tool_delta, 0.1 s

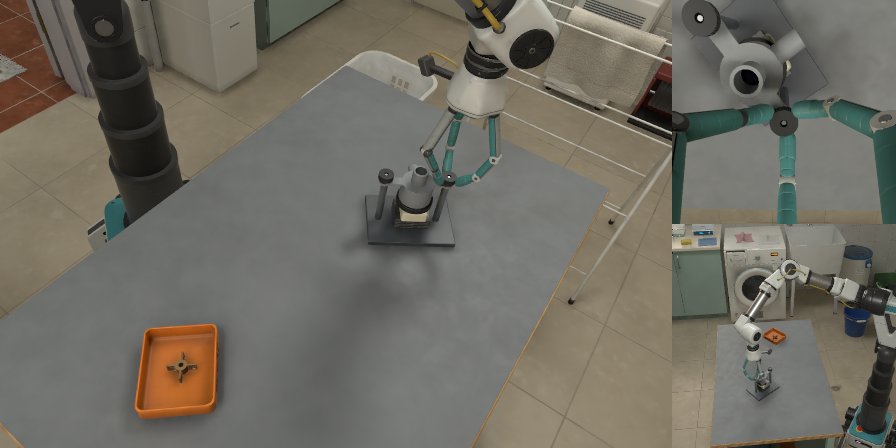R 222 586 608, 0 100 0, 91 0 42, 19, tips 0 -16 199, 15 5 199, -12 11 199. Base. Camera 706, 5 76 65, 100 -7 0

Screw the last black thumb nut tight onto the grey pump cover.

R500500500500500500501t500499500i501501500m499501500 B500500500
